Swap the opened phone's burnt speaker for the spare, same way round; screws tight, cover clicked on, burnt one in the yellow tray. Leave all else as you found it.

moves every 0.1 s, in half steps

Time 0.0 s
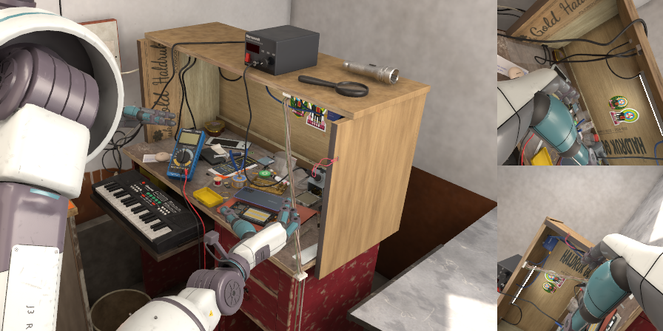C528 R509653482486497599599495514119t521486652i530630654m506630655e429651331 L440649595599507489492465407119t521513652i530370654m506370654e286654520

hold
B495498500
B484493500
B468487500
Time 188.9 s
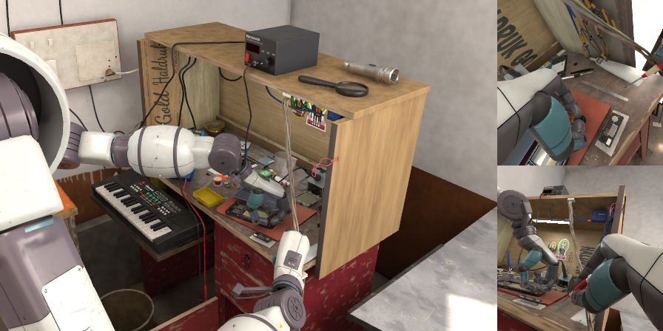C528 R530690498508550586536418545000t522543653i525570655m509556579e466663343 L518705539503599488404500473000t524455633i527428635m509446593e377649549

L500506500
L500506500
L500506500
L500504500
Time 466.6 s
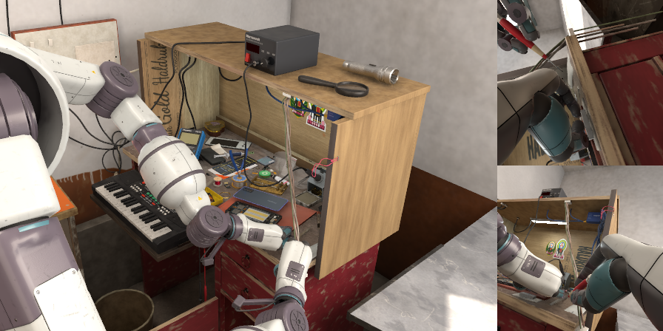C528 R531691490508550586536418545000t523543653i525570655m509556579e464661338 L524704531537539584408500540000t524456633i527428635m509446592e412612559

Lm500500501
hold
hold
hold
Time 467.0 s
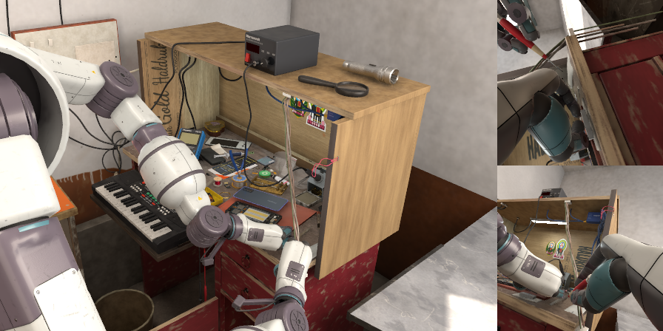C528 R531691490508550586536418545000t523543653i525570655m509556579e464661338 L524704531537539584408500540000t524456633i527428635m508446593e412612559

hold
hold
L500496500
L500492500
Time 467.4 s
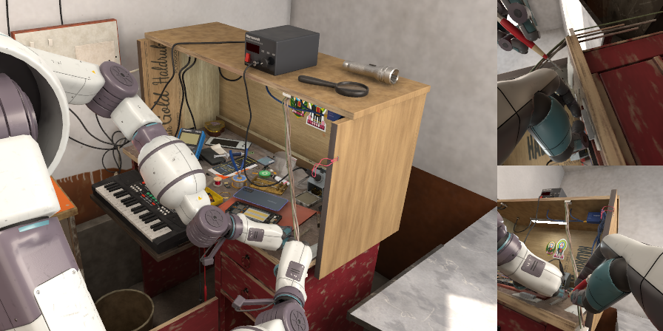C528 R531691490508550586536418545000t523543653i525570655m509556579e464661338 L524704531537539584408500540000t524456633i527428635m508446593e412612559

L500486500496498501500
L501484502491496504500
L501476509480492506500
L501470521472492504500e481468526
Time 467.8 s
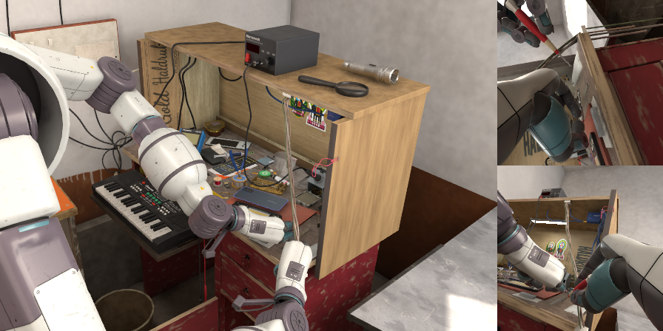C528 R531691490508550586536418545000t523543653i525570655m509556579e464661338 L524700532532548582407501536000t524456633i527428635m508446593e410610561

L502464539475496495500e465470537
L503462556480502484500e448480541
Rt501509497 L509462558483508473500e435494540
L521454551480512465500e435502532
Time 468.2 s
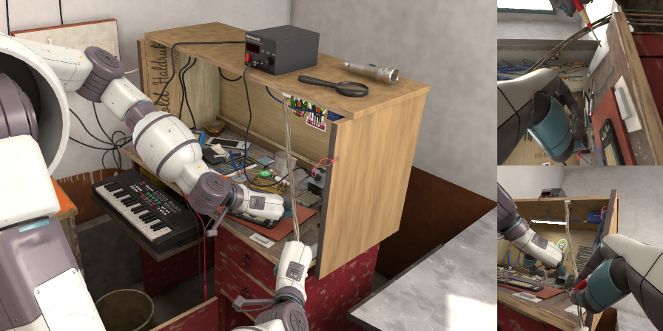C528 R531691490508550586536418545000t522543653i525570655m509556579e464661337 L526692542541555573409519537000t524456633i527428635m508446593e401605568

L531456540477514460500e440518522
L540458532476514459500e450530511
L550460529478512459500e466536498
L556466528480512463500e485538488
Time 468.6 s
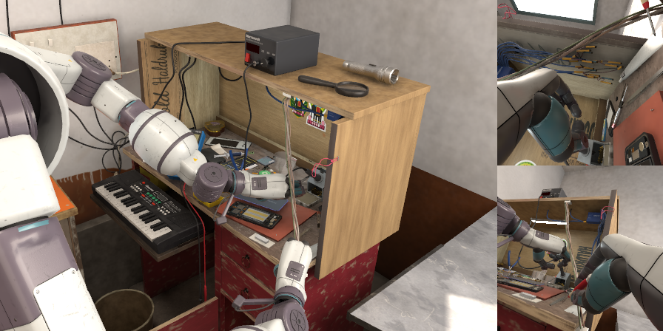C528 R531691490508550586536418545000t522543653i525570655m509556579e464661337 L536683548560552560421548538000t524456633i527428635m508446593e392610571

L559484521484510468500e505542478
L564496514487510473500e521542470
L568510501490508478500e540540459
L565518494493504485500
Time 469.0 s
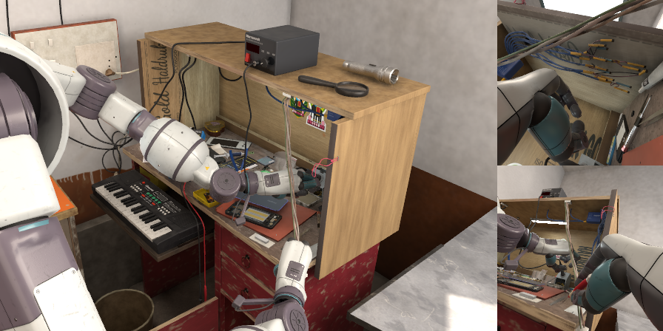C528 R531691490508550586536418545000t522543653i525570655m509556579e464661338 L549683550572546552433564536000t524456633i527428635m508446593e395617566

L543518489497502492500
L517508494
hold
hold
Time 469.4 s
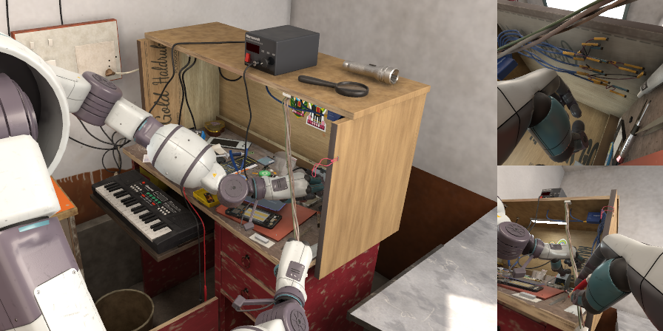C528 R531691490508550586536418545000t522543653i525570655m509556579e464661338 L553684549573545551434566536000t524456633i527428635m508446593e400620562

hold
hold
L502502499
hold
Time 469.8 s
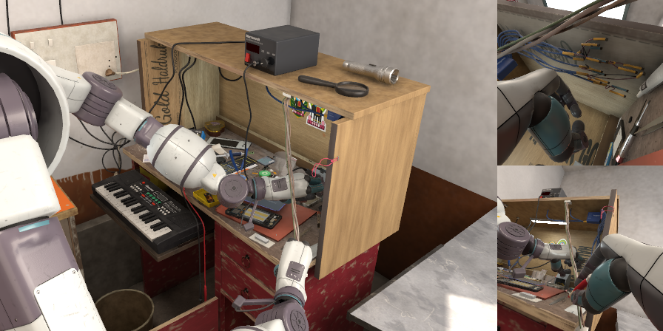C528 R531691490508550586536418545000t522543653i525570655m509556579e464661338 L553685549573545551434566536000t524456633i527428635m508446593e400620561

hold
hold
L502500499e493512497
Le479534490
Le467554483
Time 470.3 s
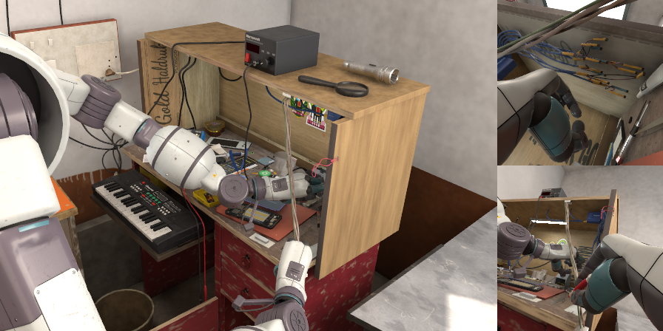C528 R531691490508550586536418545000t522543653i525570655m509556579e464661337 L553685548573545551434566536000t524456633i527428635m508446593e398623561

Le464558478
Le466558474
Le468558469
Le470558465
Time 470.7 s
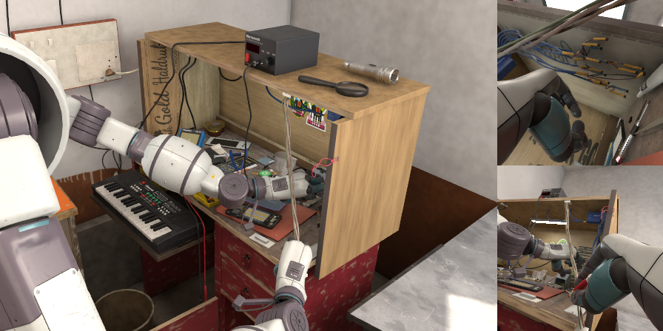C528 R531691490508550586536418545000t522543653i525570655m509556579e464661337 L553684549573545551434566536000t524456633i527428635m508446593e392635555

L499500498e473558463
Le476556459
Le478556455
Le483552452
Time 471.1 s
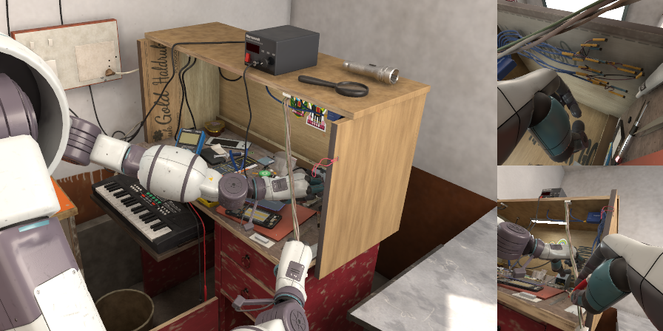C528 R531691490508550586536418545000t522543653i525570655m509556579e464661337 L553684549573545551434566536000t524456633i527428635m508446593e387646547

Le483552449
L500500500499500498500e487550444
Le491548442
Le492546441
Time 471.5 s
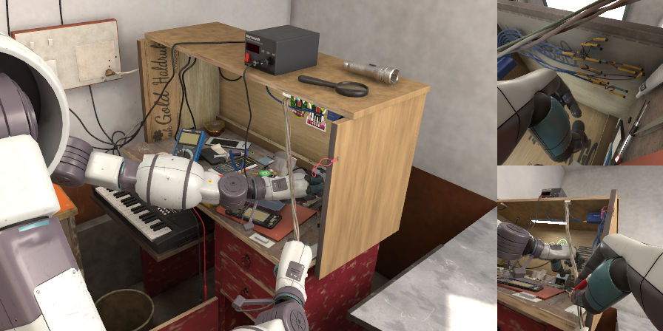C528 R531691490508550586536418545000t522543653i525570655m509556579e464661338 L553685549573546551434566536000t524456633i527428635m508446593e384656536

Le495540444
hold
L500498500
hold
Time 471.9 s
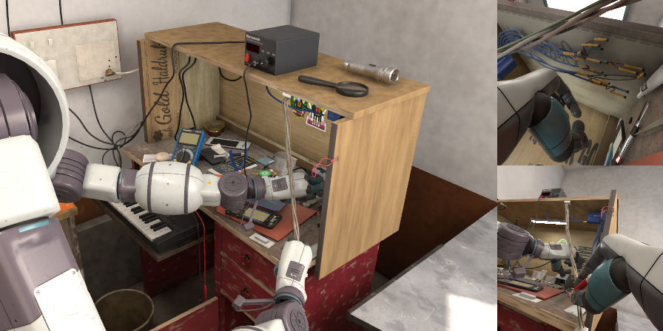C528 R531691490508550586536418545000t522543653i525570655m509556579e464661338 L553684549573545551434566536000t524456633i527428635m508446593e383661529

hold
hold
L481500496498502504500e479498516
L462502493497504509500t500499500e461482547
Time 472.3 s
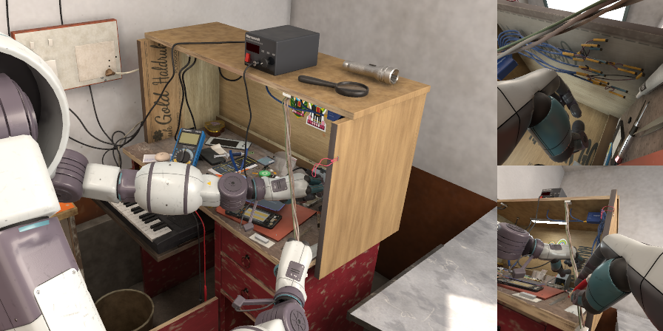C528 R531691490508550586536418545000t522543653i525570655m509556579e464661338 L552685548573546550434566536000t524456633i527428635m508446593e382661530

L450504492496506512500e453462578
L445504493494508516500
L443512489489510524500
L447512489486514530500
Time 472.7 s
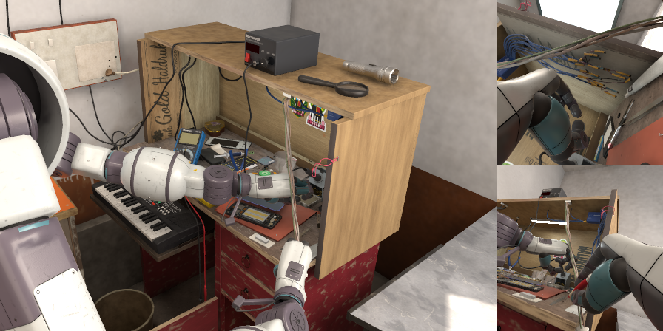C528 R531691490508550586536418545000t522543653i525570655m509556579e464661337 L541686546570556545428560537000t524455633i527428635m508446593e373650549

L455514489484516534500
L460516490483516537500
Rt500509498 L466516488482516538500
L472514487482516538500
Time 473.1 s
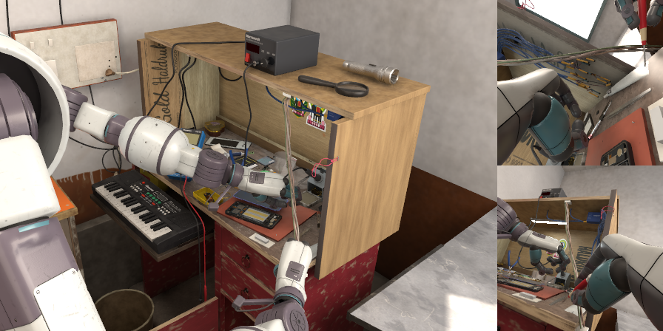C528 R531691490508550586536418545000t522543653i525570655m509556579e464661338 L532691542558575531420546539000t524455633i527428635m508446593e376625569

L480516484482516538500
L485516484485516539500
L491514482483516540500
L494514480483516540500
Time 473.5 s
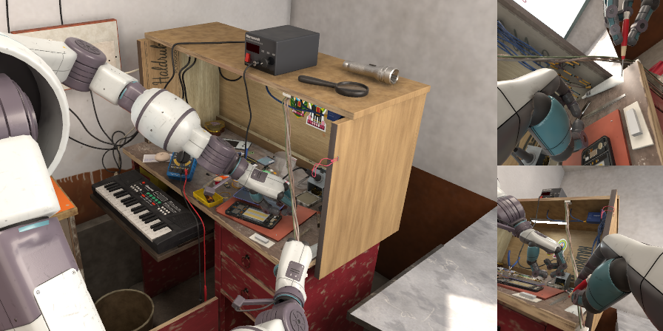C528 R531691490508550586536418545000t521543653i525570655m509556579e464661338 L528695538543588519416532544000t524455633i527428635m508446593e391597576

L495516482483516540500
L497520485484516541500
L502520492482516542500e663364409
L509520499484516541500e638418404
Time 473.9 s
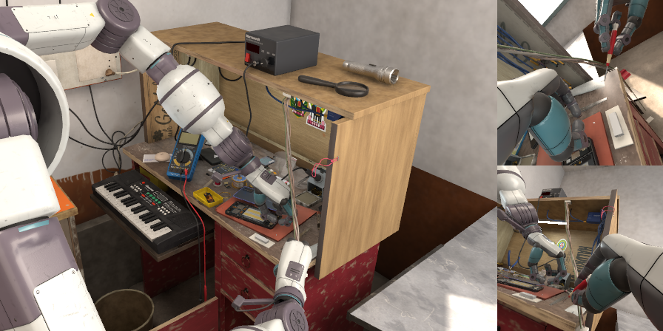C528 R531691490508550586536418545000t521543653i525570655m509556579e464661338 L525700534520598504415515551000t524455633i527428635m508446593e418569567

L508526502484516541500e600484419
L505522504488512534500e561516446
L501512504496506519500e529514474
L501500502e511500491
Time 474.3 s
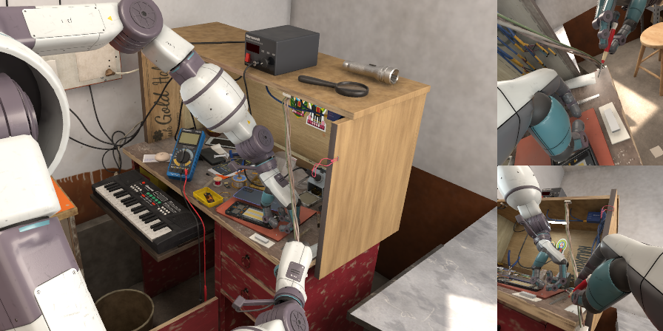C528 R531691490508550586536418545000t521543653i525570655m509556579e464661338 L525705534495600493419500558000t524455633i527428635m508446593e431569556

Le505498497
L500500500500500500500
hold
L500500500
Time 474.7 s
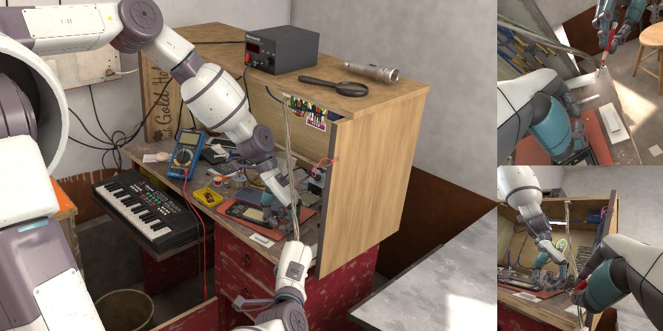C528 R531691490508550586536418545000t521543653i525570655m509556579e464661338 L525704534495600493419499558000t524455633i527428635m508446593e431569555

L497500492
L494502487
L494502483e494504506
L495502484e491506508
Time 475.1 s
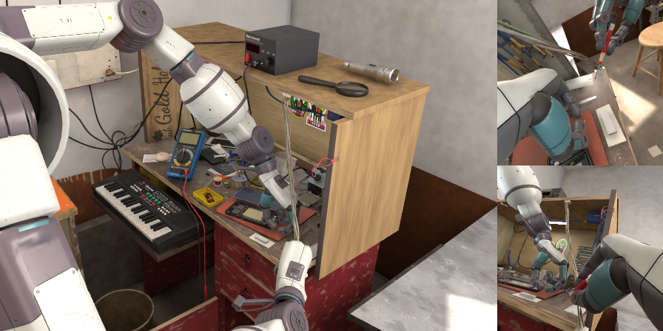C528 R531691490508550586536418545000t521543653i525570655m509556579e464661338 L524705532495600494419499558000t524455633i527428635m508446593e431569556

L496504491e493510507
L498506497e496510505
Rt502509497
hold
